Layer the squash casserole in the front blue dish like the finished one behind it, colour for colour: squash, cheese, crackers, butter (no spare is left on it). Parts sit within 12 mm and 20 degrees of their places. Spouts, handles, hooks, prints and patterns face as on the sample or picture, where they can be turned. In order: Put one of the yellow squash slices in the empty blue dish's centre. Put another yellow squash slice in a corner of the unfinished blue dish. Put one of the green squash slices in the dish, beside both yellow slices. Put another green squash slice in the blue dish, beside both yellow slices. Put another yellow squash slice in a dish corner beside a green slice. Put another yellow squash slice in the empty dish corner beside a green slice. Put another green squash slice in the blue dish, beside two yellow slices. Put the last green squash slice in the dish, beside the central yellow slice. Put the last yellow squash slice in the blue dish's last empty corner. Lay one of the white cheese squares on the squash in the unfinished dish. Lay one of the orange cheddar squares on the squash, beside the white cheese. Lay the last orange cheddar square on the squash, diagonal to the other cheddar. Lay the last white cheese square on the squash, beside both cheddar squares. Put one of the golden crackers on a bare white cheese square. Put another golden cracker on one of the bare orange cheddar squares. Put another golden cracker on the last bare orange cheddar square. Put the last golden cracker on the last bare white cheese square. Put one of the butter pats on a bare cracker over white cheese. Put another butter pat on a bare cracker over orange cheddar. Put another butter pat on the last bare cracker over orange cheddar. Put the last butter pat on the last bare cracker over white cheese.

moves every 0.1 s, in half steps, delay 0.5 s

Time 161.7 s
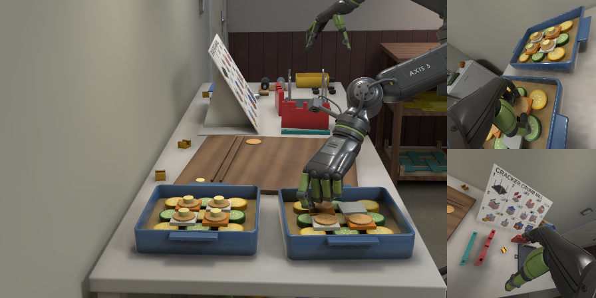C518 R574561679500600500411501545096t515488623i521606624m504606625r487607622l472604602e630516738 L543610502499600499572501570023t516480607i517427608m506455563r490457556l478458551e632535525

L490492558500506500500m500500504r500502504l501502504
L488498560500510500500
L488500560500514500500m500500502l501501503
L490502561501520498500r500500502
L491500559502526501500l500500502
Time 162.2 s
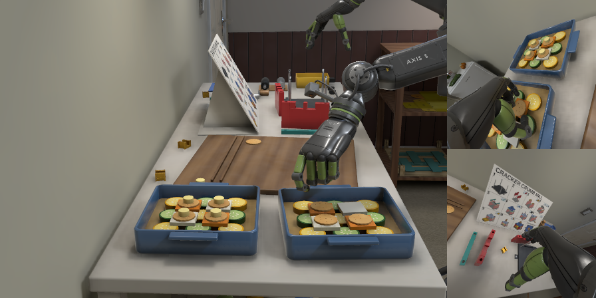C518 R574561679500600500411500545096t515488623i521606624m504606625r487607622l472604602e630515738 L541603511499600499572502570029t516484607i516423608m506457571r490459561l478460555e633534525

L490500558502530501500r500499501
L490500558500532500500r500499501
L490502561500536500500
L488500560500536500500
L490500558500536500500
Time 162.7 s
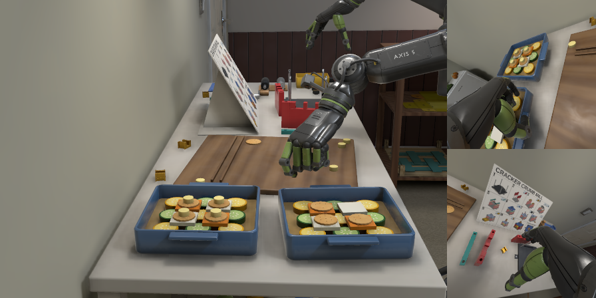C518 R574561679500600500411501545096t515488623i521606624m504606625r487607622l472604602e630515738 L538602527499600499582502557029t516484607i516423608m506457574r490461565l479461559e631534525

L490500558502536501500
L490500558502536501500e487514500
L490500558500536500500
L490500558500536500500
L491502559500536500500
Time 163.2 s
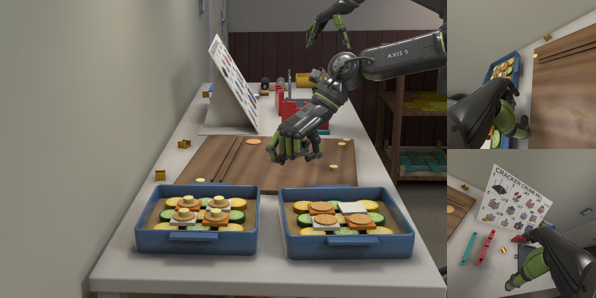C518 R574561679500600500411501545096t515488623i521606624m504606625r487607622l472604602e630515738 L534602541499600499595501531029t516484607i516423608m506457574r490460566l479461560e629535526

L490500558502536501500
L490500558502538501500
L490500558500536500500
L490500558500536500500
L490502558500536500500
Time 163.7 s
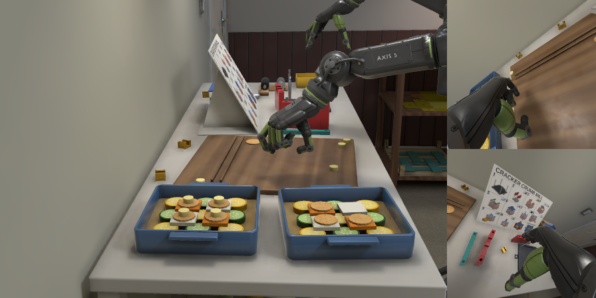C518 R574561679500600500411501545096t515488623i521606624m504606625r487607622l472604602e630515738 L531602559499600500600501493029t516484607i516423608m506457574r490460566l479461560e623538526

L488500560500536500500
L488500560500536503500
L491500559500536503500
L492500558500536500500
L490500558500536500500
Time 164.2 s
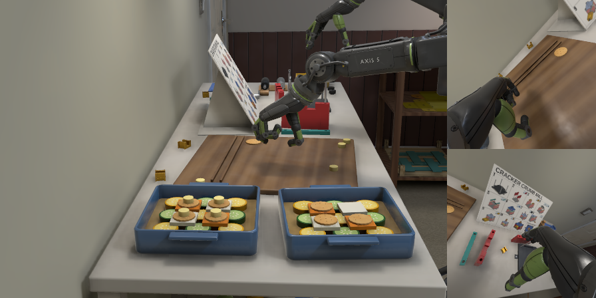C518 R574561679500600500411501545096t515488623i521606624m504606625r487607622l472604602e630515738 L528602573499600501592501462029t516484607i516423608m506457574r490460566l479461560e617540528

L490502558500536500500
L490502558500536500500
L490500558500536500500
L490500558500536500500
L490502558500534500500
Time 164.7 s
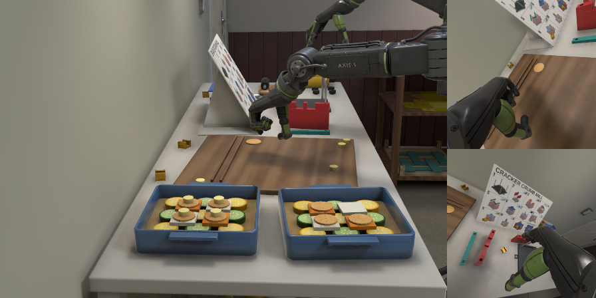C518 R574561679500600500411501545096t515488623i521606624m504606625r487607622l472604602e630515738 L524602591499600501571501430029t516484607i516423608m506457574r490460566l479461560e604546533

L490504558502530501500
L490506558500526503500
L492508558499520502500
L492514555500514500500
L493520548500510500500
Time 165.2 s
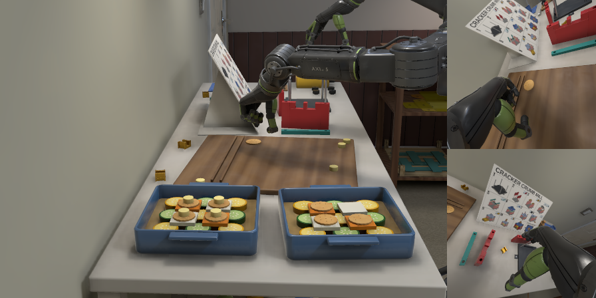C518 R573561679500600500411501545096t515488623i521606624m504606625r487607622l472604602e630515738 L520602607500600501543501410029t516484607i516423608m506457574r490460566l479461560e591552542

L495524532500506500500
L499522517500504500500e490502513
hold
L502502501
hold
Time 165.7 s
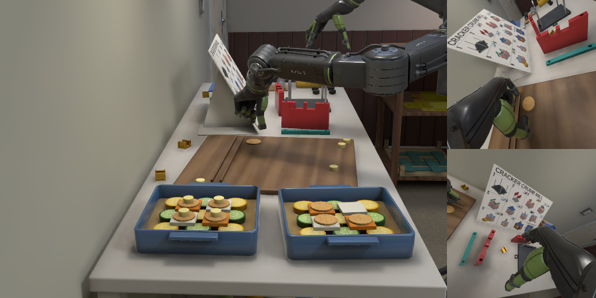C518 R573561679500600500411501545096t515488623i521606624m504606625r487607622l472604602e630515738 L518605620500600501527501404029t516484607i516423608m506457574r490460566l479461560e582556551

hold
hold
hold
L504500501
hold
hold
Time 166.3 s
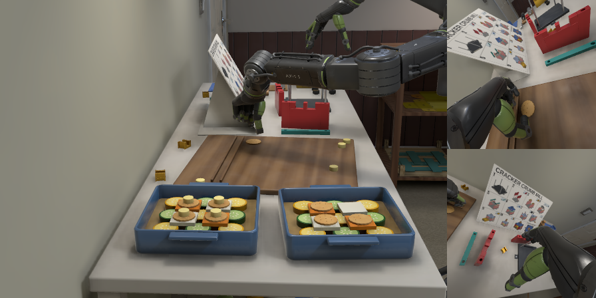C518 R573561679500600500411501545096t515488623i521606624m504606625r487607622l472604602e630515738 L517608624500600501525501403029t516484607i516423608m506457574r490460566l479461560e579557554

L503500500
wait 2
L503512500
L501524498
L503534500
L502538501
L502530501
L503518500
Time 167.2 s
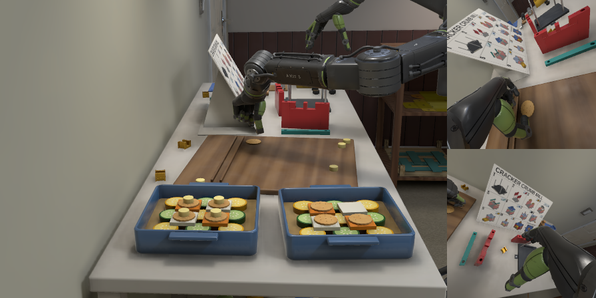C518 R573561679501600500411501545096t515488623i521606624m504606625r487607622l472604602e630515738 L517608623500600501525501403029t516484607i516423608m506457574r490460566l479461560e580557554

L503508500
hold
Lt501500500
hold
Lt501495500i501505500
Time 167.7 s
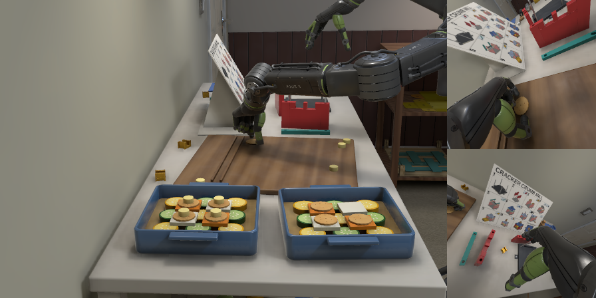C518 R573561679501600500411501545096t515488623i521606624m504606625r487607622l472604602e630515738 L517617623500600501525501403029t516484607i516423608m506457574r490460566l479461560e579560555

hold
Li501505500
Lt500497500i500505500
L503504502t500501500i500501500
Lt500498499i500503498m500500498r500500498l500499499
L503504500m500500497r500500497l501500497
L503504500t501496499i501504499m500500497l501500497
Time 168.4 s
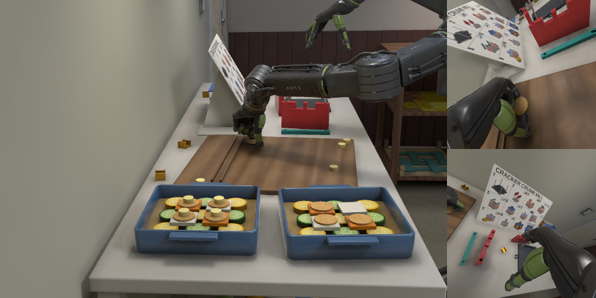C518 R573561679500600500411501545096t515488623i521606624m504606625r487607622l472604602e630515738 L517617623500600501525501403023t516480607i517427608m506457574r490460566l479461560e579560555

Lm500500497r500500497l500500497
Lm500500497r500500497
Lm500500497l500499498
Lr500499498
hold
L503502500
L503490500
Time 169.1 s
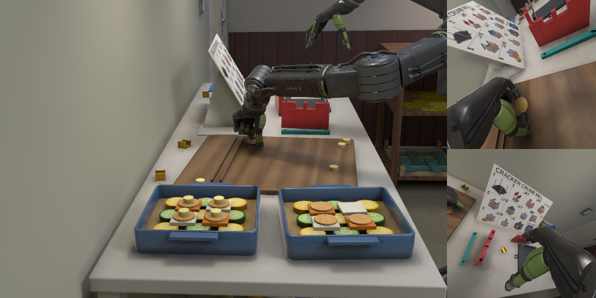C518 R574561679500600500411501545096t515488623i521606624m504606625r487607622l472604602e630515738 L517617623500600501525501403022t517479606i517428607m506457570r490460562l479461556e579560555

L503474500
L504456495499498502500
L507448488499494502500t499495499i500507498m500499498r499499499l500499499
L511452476502490501500
L515464461500488500500t500494498i501508497m500500497r500499498l500499498
L519476451500484500500
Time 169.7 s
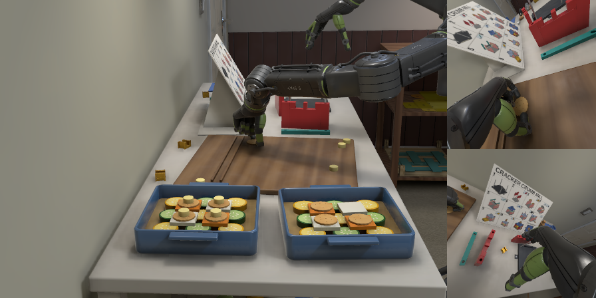C518 R573561679501600500411501545096t515488623i521606624m504606625r487607622l472604602e630515738 L517617623500600501525501403022t517479606i517428608m506457568r490459560l479460554e580560555

L519486447500478500500m500499497r500499497l500500498
L521496445501472498500
L522500446501468498500
L524502445500466500500
L521500445500464500500
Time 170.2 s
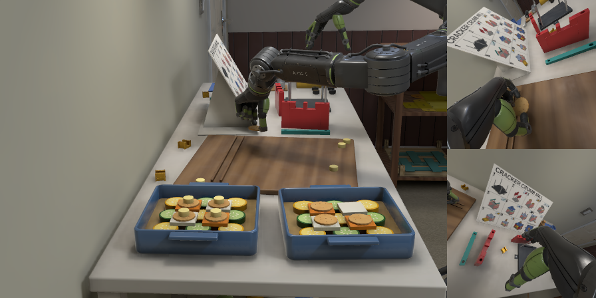C518 R573561679501600500411501545096t515488623i521606624m504606625r487607622l472604602e630515738 L519604616499600501533501406022t517479607i517428608m507456565r490458558l478459553e586554546

L521500445498464499500
L522502446498464499500
L521502445500464500500
L521500445500462500500
L521500445500462500500
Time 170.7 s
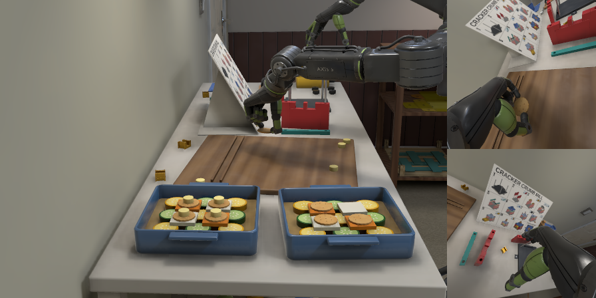C518 R573561679501600500411501545096t515488623i521606624m504606625r487607622l472604602e630515738 L524603602499600501556502417023t517479607i517428608m506455563r490457556l478459551e597550537

L522500446500462500500
L522502446500464500500e544484486
L521502445498464499500e544490486
L521500445500462500500e540484491
L521502445500462500500e535480495
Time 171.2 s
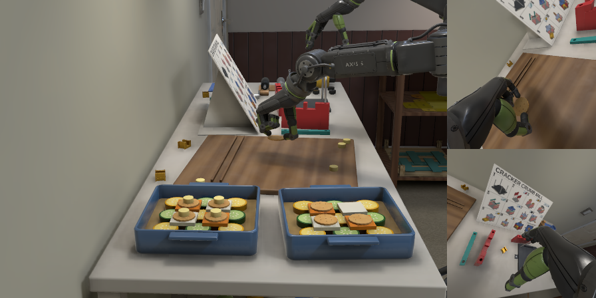C518 R574561679501600500411501545096t515488623i521606624m504606625r487607622l472604602e630515738 L530603585499600501583501445023t517479607i517428608m506455563r490457556l478459551e613541529

L521502445500462500500e535486495
L519500447500462500500
L519500447498464499500t499493498
L521502445498464499500
L521502445500462500500
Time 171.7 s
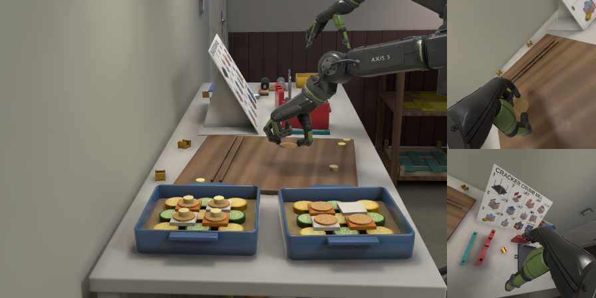C518 R574561679500600500411501545096t515488623i521606624m504606625r487607622l472604602e630515738 L535603571498600501597502474023t517479607i517428608m506455563r490457556l478459551e623538526

L521500445500462500500
L519500447500464500500
L519502447498464499500
L521502445498462499500
L521502445500462500500
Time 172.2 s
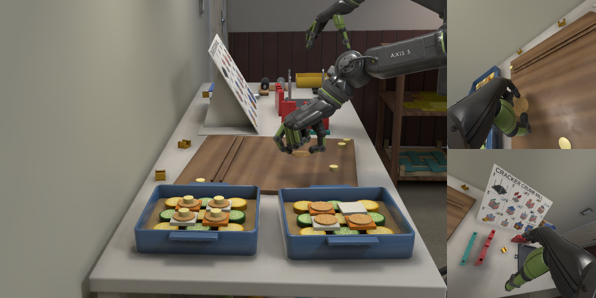C518 R574561679500600500411501545096t515488623i521606624m504606625r487607622l472604602e630515738 L541603554498600500599502513023t516479607i517428608m506455563r490457556l478459551e633534525

L521500445500462500500e517504498
L519500447500464500500
L519502447500466500500
L519500444498468499500
L521500445498472499500
